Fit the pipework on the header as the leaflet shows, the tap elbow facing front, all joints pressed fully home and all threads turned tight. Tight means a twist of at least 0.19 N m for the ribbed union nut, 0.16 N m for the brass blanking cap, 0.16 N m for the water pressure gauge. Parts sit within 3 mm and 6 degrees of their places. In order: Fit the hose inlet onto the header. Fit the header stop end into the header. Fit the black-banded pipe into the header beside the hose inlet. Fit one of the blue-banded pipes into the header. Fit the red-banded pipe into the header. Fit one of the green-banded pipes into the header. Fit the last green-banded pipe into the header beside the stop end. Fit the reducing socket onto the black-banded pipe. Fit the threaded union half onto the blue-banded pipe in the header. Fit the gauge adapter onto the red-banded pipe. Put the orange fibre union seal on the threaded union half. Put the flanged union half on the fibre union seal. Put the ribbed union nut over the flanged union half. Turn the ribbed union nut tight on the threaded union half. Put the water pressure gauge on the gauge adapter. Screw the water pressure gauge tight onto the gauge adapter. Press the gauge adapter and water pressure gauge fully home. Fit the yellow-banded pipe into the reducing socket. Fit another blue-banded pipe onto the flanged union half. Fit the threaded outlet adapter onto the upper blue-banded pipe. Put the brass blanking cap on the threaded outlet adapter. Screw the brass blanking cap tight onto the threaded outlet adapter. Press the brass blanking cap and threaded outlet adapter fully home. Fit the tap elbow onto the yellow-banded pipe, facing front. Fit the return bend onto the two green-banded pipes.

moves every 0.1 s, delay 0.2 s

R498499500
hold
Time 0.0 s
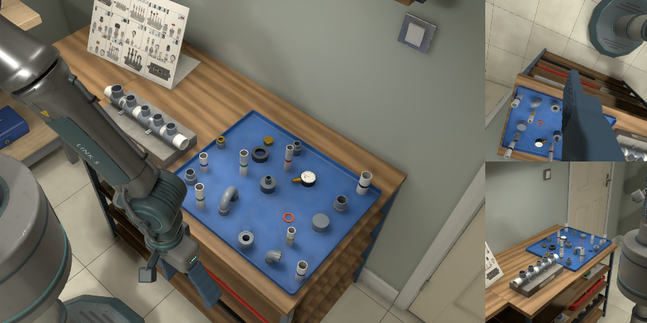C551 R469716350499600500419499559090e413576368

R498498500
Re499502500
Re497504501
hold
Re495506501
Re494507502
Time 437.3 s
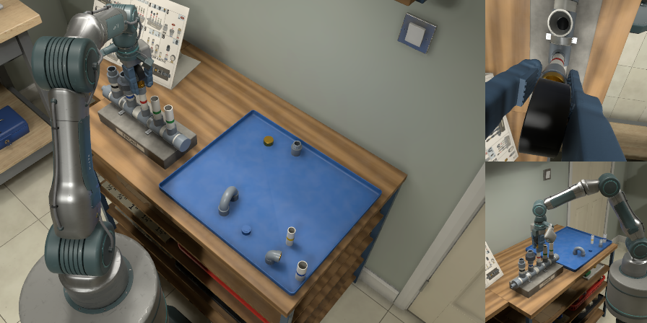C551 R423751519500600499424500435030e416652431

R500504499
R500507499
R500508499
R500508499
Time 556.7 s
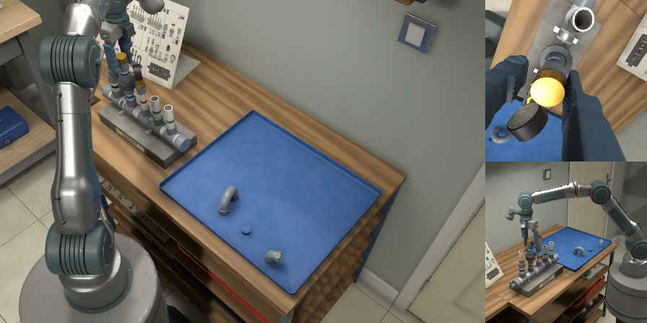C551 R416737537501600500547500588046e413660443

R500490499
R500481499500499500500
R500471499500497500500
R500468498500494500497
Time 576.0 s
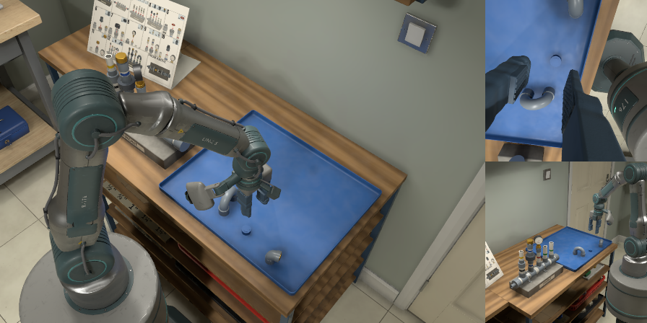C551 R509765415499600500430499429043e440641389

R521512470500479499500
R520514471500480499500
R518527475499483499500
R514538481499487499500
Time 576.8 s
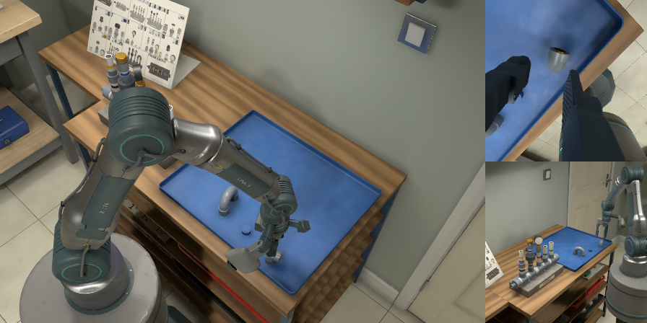C551 R522784398498600500465499406043e460649387

hold
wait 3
R498499501
R498499502
hold
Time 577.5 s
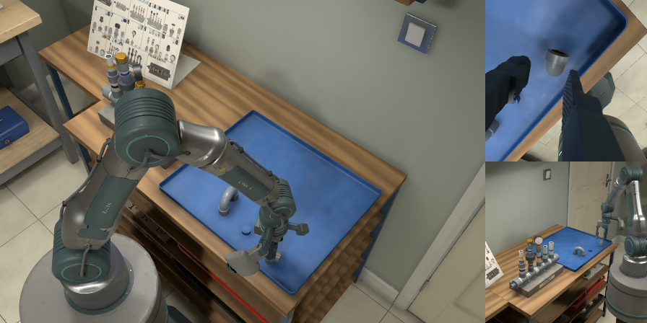C551 R522785398499600499465499406043e460649387

hold
hold
R499506500
R498515500
R498526500
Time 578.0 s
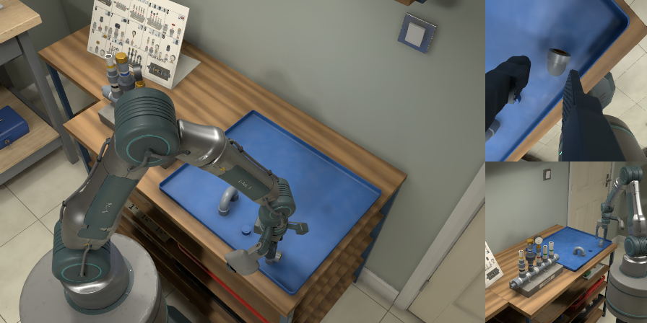C551 R522786399499600499465499406043e461650388

R498530501500499499500
R499526501
R499518501
R499509501500500500500
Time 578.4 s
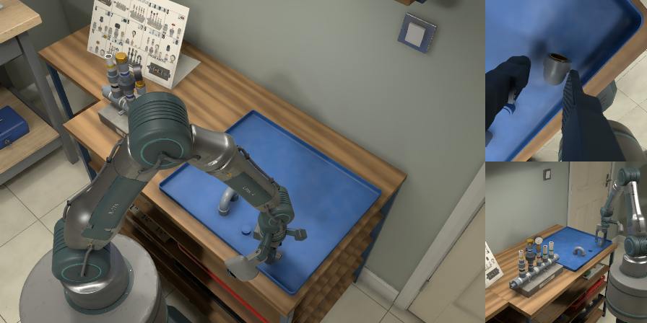C551 R521796399499600500465499406043e468654389

hold
hold
R499498500500500500460
R499499500500500500460
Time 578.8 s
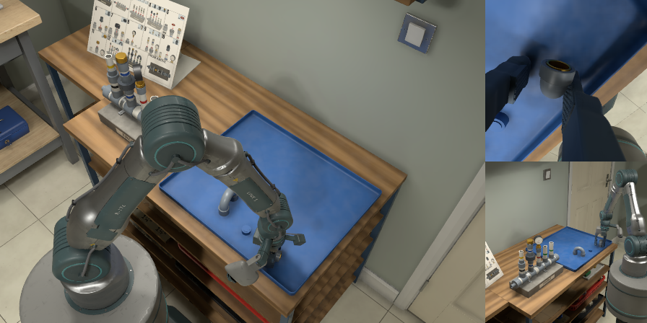C551 R521800400499600500465499406043e470656390

R499499500500500500460
hold
R498499499500500500472
hold
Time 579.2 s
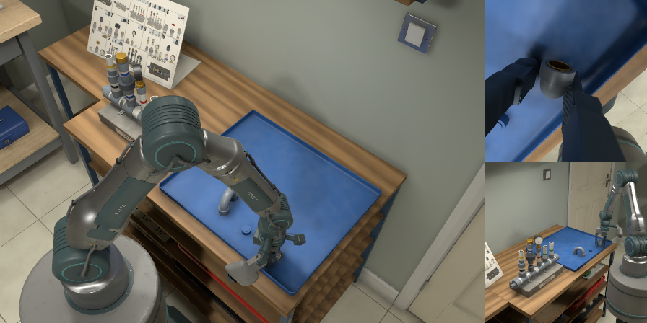C551 R521800400499600499466499406027e471656390

R499498500
hold
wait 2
R499490500
R499479500
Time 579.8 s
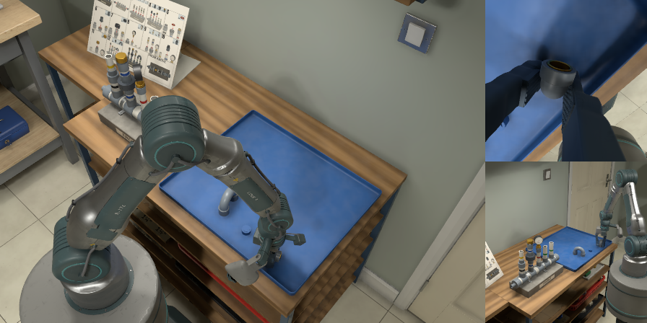C551 R521800400499600499466499406027e471656390

R498462500
R497450501500501500500
R495443504500502500500
R493442508500503500500
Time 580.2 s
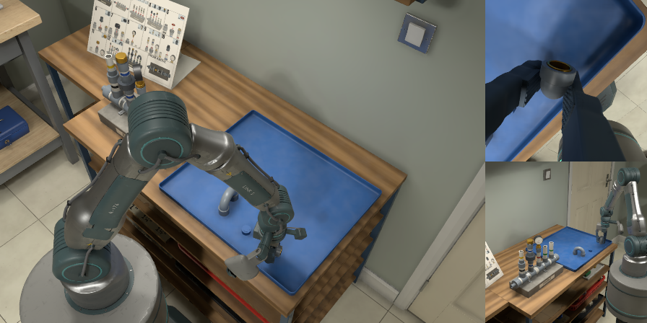C551 R521787400499600499465499406027e461650388

R489443513500504500500
R485446518500506500500
R480450523500509501500
R476454528500510501500
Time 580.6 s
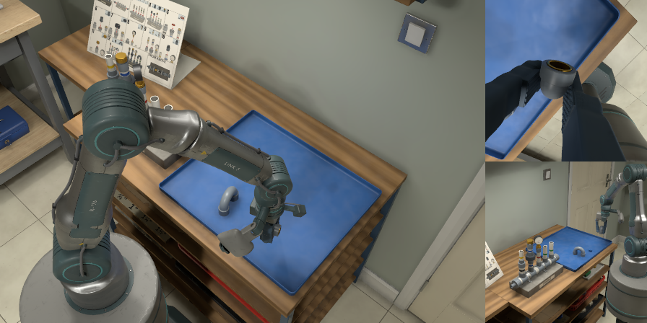C551 R517765404500600499460499409027e444642386

R471460533501512501500
R468467537501513500500
R465474540501515501500
R464479543501516501500
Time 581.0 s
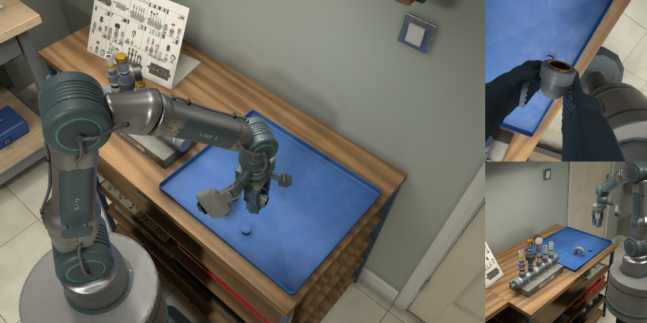C551 R509750415500600499447499415027e433639386

R463484544501516501500
R462487545501516501500
R461489545501516501500
R461489545501517501500
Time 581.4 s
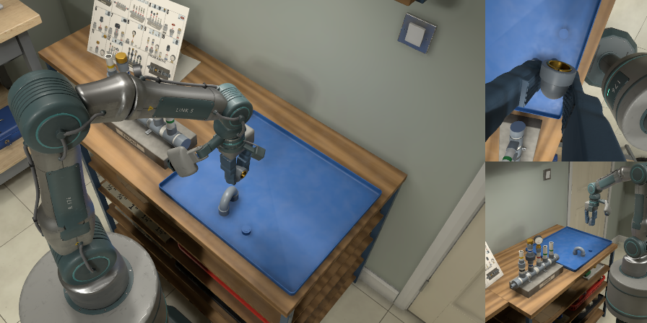C551 R493742433501600498428499431027e422638385

R462489545501517501500
R462490545501516501500
R462490545501516501500
R462490545501516501500
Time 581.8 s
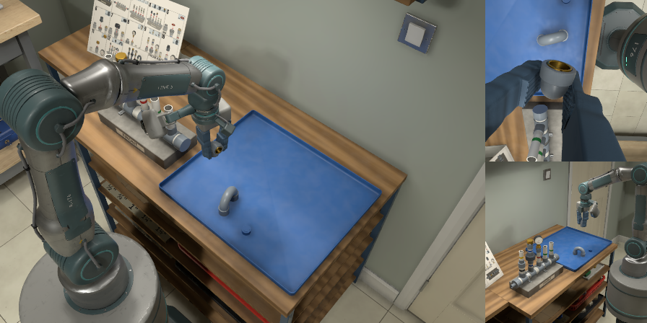C551 R478738451501600498414499449027e420638386

R462490545501517501500
R462490545501517501500
R461490545501517501500
R462490545502516500500
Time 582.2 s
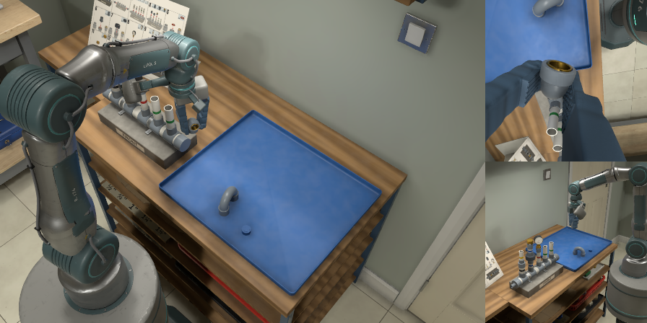C551 R463734469501600498405500470027e420638392

R462490545501516500500
R462489545501516501500
R462490545501517501500
R462490545501517501500
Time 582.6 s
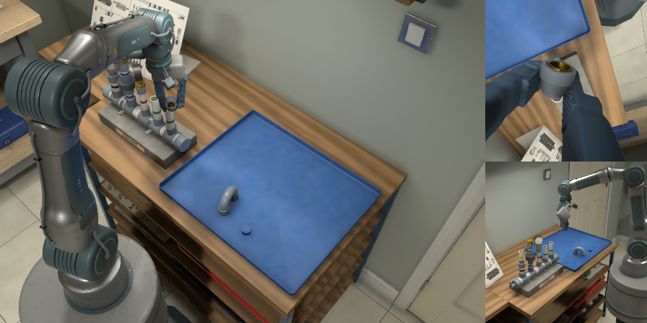C551 R448730487501600498400501492027e420640401

R462490544501516501500
R462490544501516501500
R462490544501517500500
R462490545501517500500
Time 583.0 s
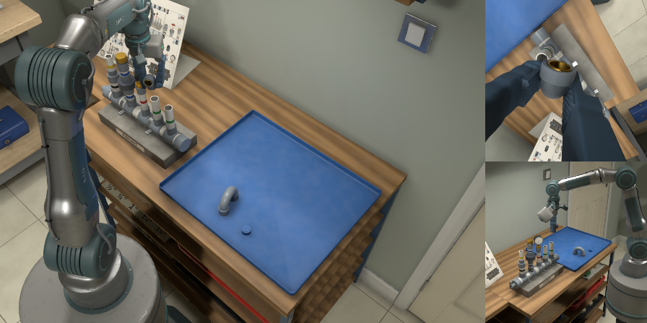C551 R433726504501600498401501515027e418643413

R463490544501516501500
R463490544501516501500
R463490543501516501500
R463490544501516500500
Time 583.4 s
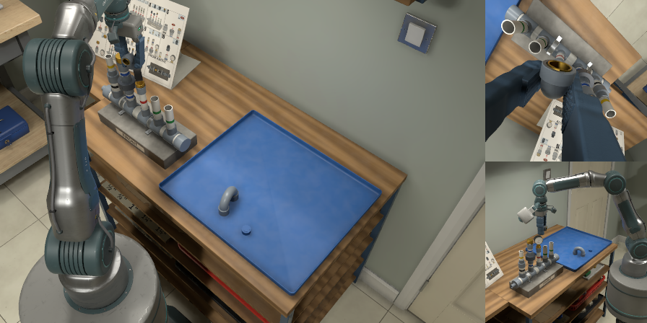C551 R418722522501600498407501538027e414650429

R463493543501516500500
R464498542501516500500
R470515535501514501500
R478530526501510501500
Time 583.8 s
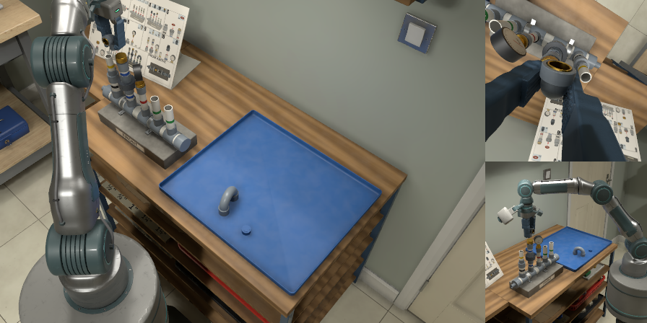C551 R403720540501600499419502558027e408663446

R488534514501505500500
R495526505501502500500
R499513499
hold
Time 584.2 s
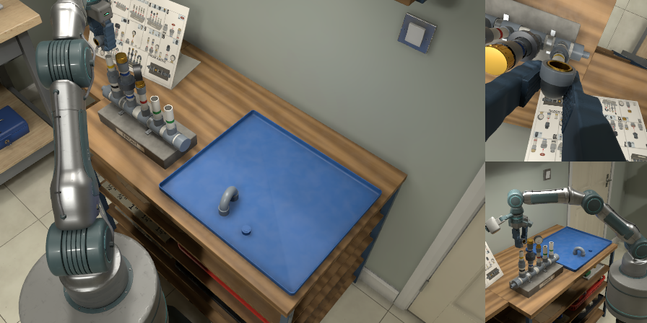C551 R397732548501600499424501565027e405671454

R501499498
hold
hold
hold
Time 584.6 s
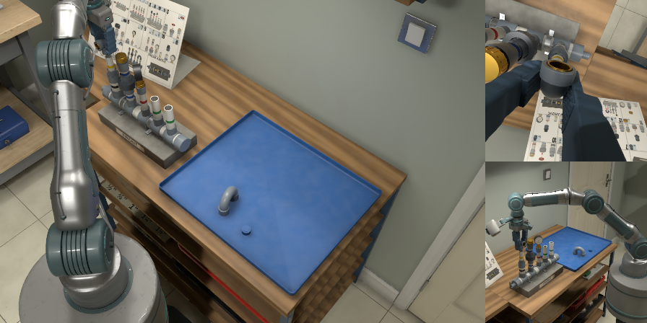C551 R397733548500600499424501565027e405670453

hold
R501498497
hold
R501498497
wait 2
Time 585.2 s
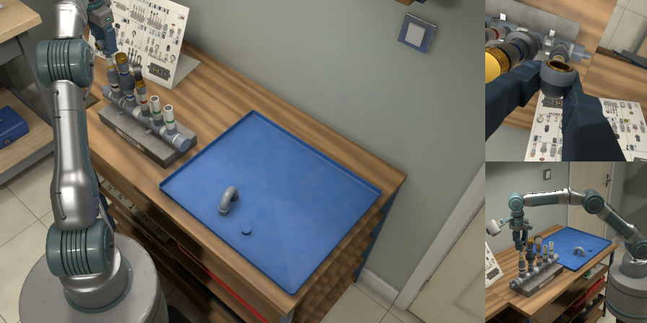C551 R397733547500600499424501565027e406670453

R500503498500501500500
R500507498500502500500
R501511498
R501511499
R501512498
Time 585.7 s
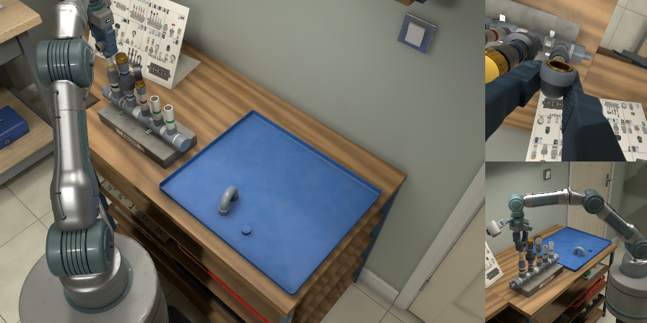C551 R397735547500600499426501567027e406670453

R500513498
R500513498
R500512498
R500509498
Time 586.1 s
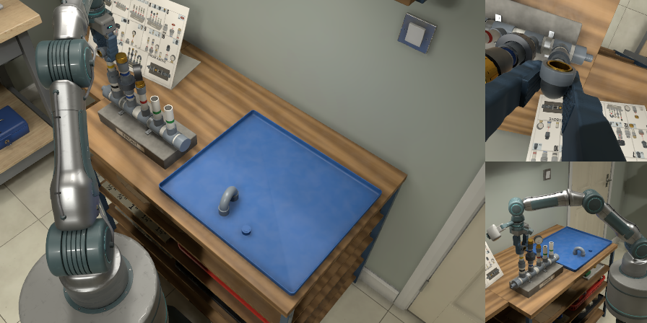C551 R397741547500600499426501567027e406670453

hold
hold
R501504498
R500500498499500500513
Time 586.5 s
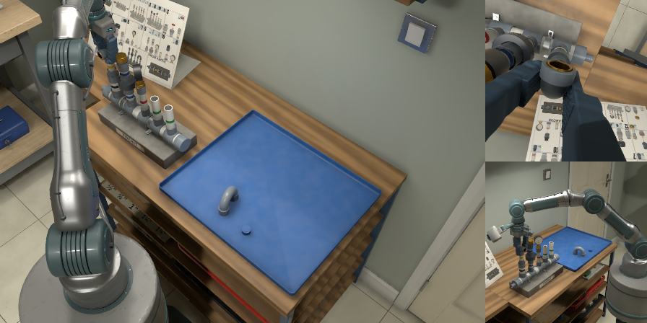C551 R397741547501600500426501567027e405670453

R500499499
R499499499
hold
hold
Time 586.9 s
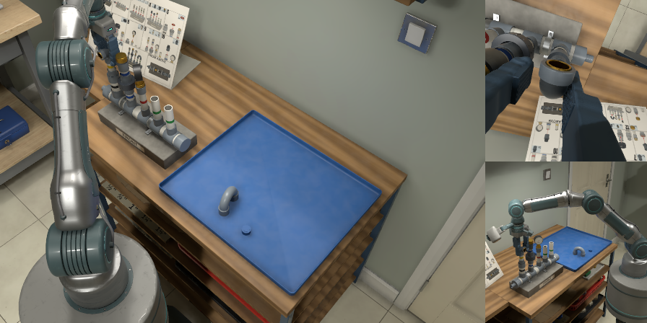C551 R397742548501600499426501567040e405670453

hold
R500498499
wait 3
R500489498
R500477499
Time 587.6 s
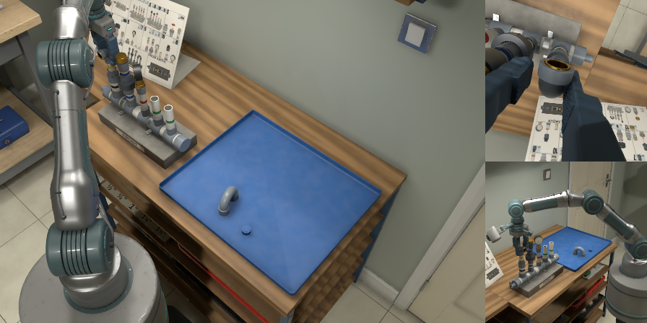C551 R397741548501600499426501567040e405670454

R500460499
R500448499500498500500
R500440498500494500500
R504442494500491500500
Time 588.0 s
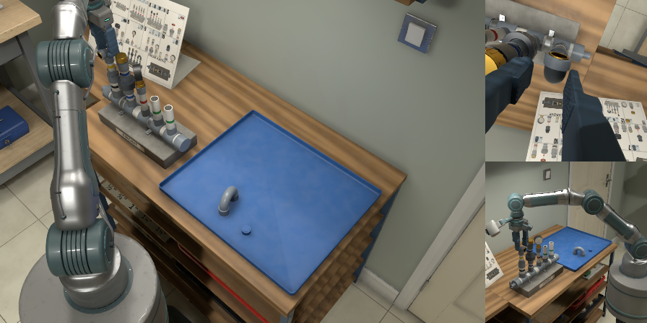C551 R397728548501600499425501566040e405671454

R516460481500492500500
R530482467500493500500
R539501458
R539512456500497500500
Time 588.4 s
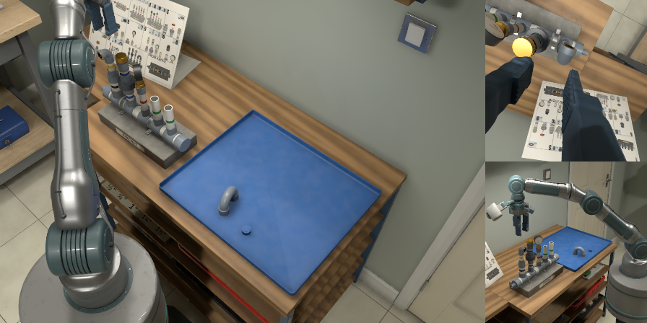C551 R403712542501600499418501558040e408666449

R539519457
R539520457500498499500
R540519457500498499500
R539519457
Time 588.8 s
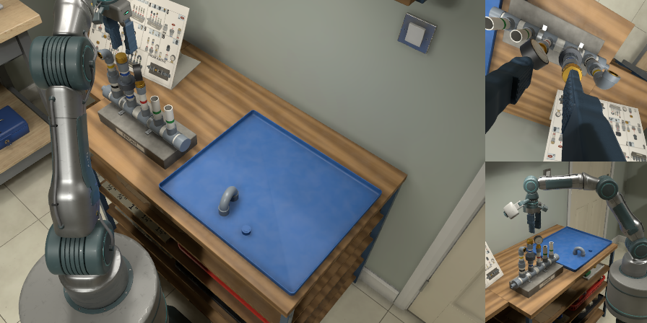C551 R419719525500600499416501555040e414651431

R539519457499498500500
R539519457
R540519458
R540519457500499499500
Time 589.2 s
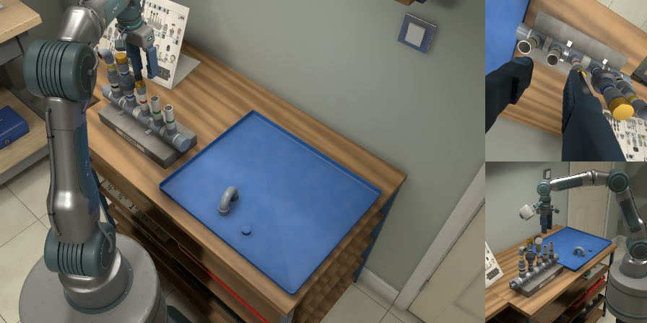C551 R434727509500600499415500552040e419645417

R540519457500498499500
R539519457500498499500
R539519458499498499500
R539519458499498499500
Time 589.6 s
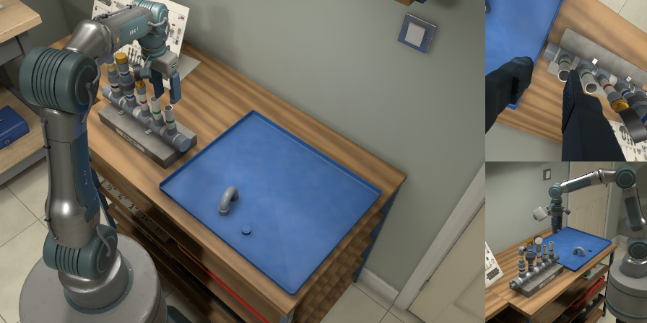C551 R450736492500600500414500551040e422641407

R540519458
R540520457500499500500
R540520457500498500500
R539520458499498499500
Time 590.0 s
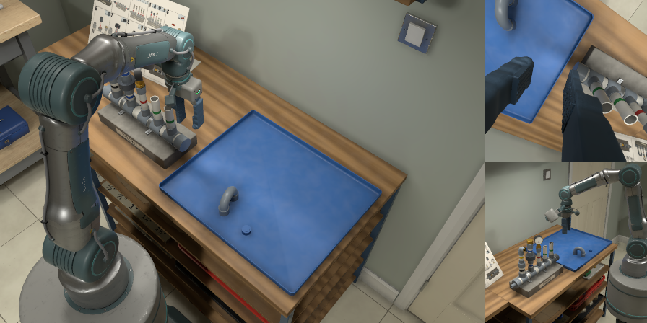C551 R466744476500600499413500548040e425640400

R538523460499498499500
R536528462
R532537466499499499500
R526544472
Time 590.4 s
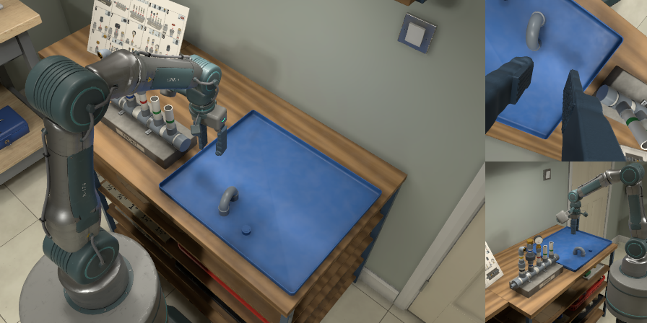C551 R481754460499600500411499546040e429640398

R518550480499499499500
R512551487
R505543494
R501531498
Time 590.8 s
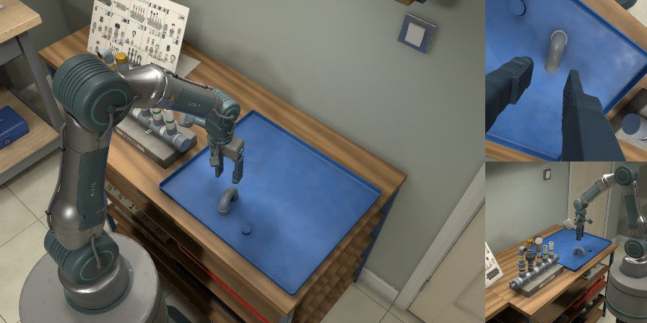C551 R490773451499600499411499545040e439644404

R500515500
hold
hold
hold
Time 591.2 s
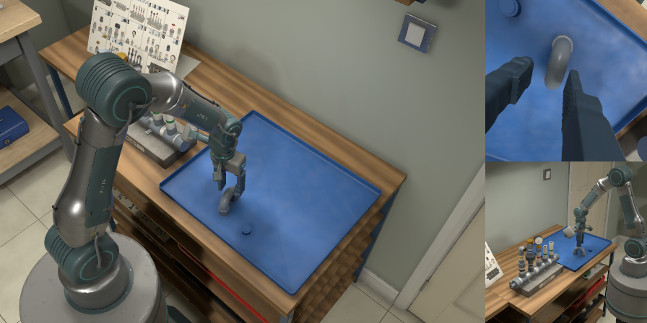C551 R490782451499600499411500545040e444647408

R499499499
R499500499
R499503500
R499508500
R500516500
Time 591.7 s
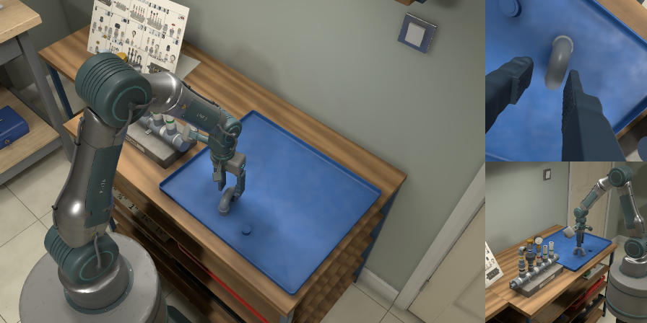C551 R490782451499600499411500545040e444647408

R500520499
R500519499
R500512499501500499500
R500505499
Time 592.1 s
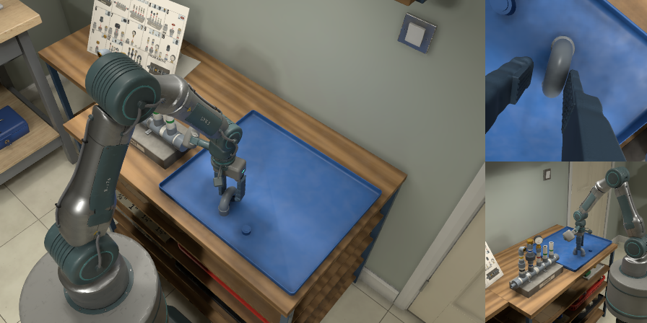C551 R491789451499600498411500545040e448650412

R500501499
hold
R499499499500501500460
hold
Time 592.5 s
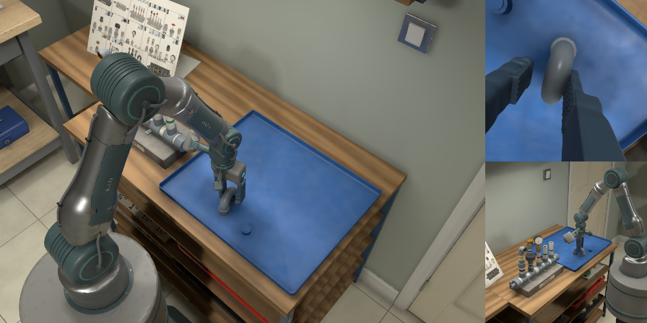C551 R491791451500600499411500545040e449650412

R499498499500500500500
R500499500
hold
hold
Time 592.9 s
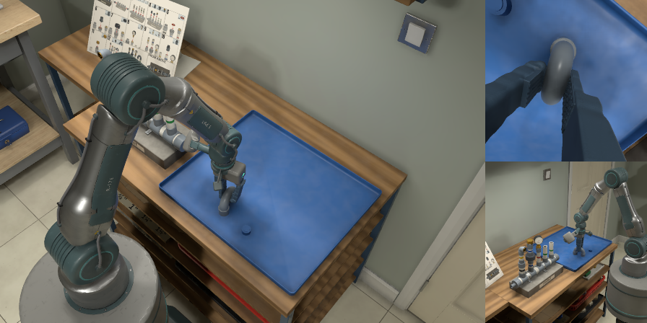C551 R491791450500600499411500545025e449650412

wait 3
R499499500
R498499501
hold
R499499500
hold
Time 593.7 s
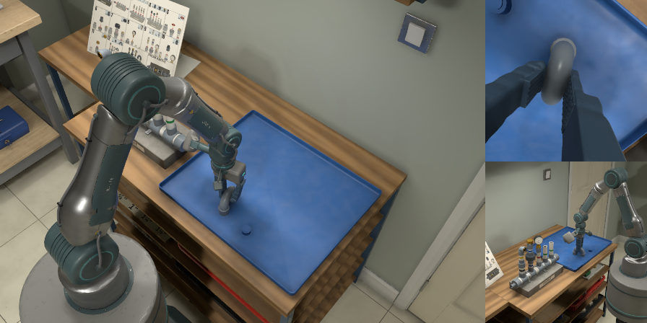C551 R490791451500600499411500545025e449650413

hold
R499490499
R499480500
R497464502500498500500
R494453504500496500500
R489447510500493500500
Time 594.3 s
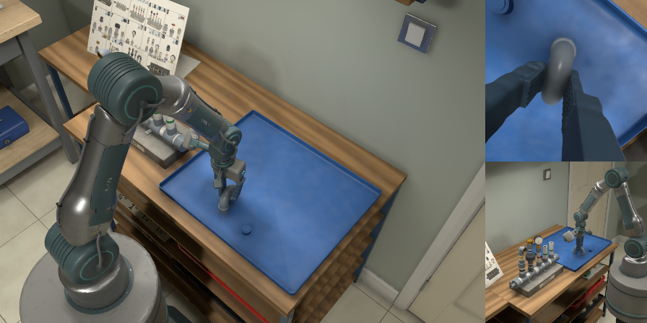C551 R490786451500600499411500545025e445647409

R484449516500489500500
R480457523499484501500
R476465526499481501500
R474472528500480501500
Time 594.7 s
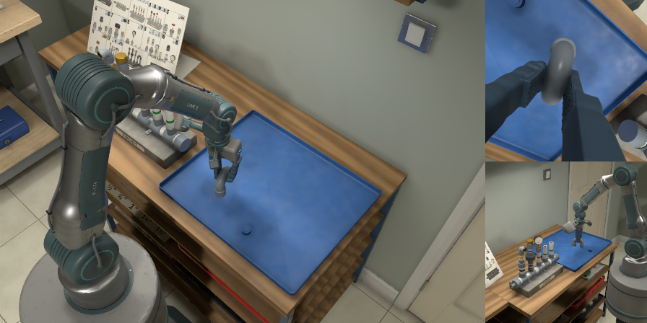C551 R486766456501600500406501534025e434642402

R473475527500480500500
R473476527500481501500
R474476528500481501500
R474477528501480501500
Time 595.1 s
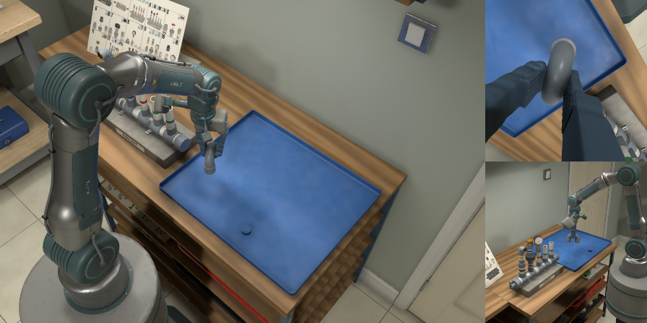C551 R476755467501600499400501507025e428641401

R474477527501480500500
R474476527500481500500
R474476527500481501500
R474477527500480501500
